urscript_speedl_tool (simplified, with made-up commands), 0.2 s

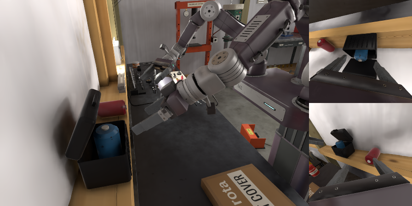R -42 323 919, -63 38 -68, -73 1 68, 89. L -46 288 475, -78 60 20, -26 -2 -96, 100. Camera 483, -2 45 89, 100 6 0

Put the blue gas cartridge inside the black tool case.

halt
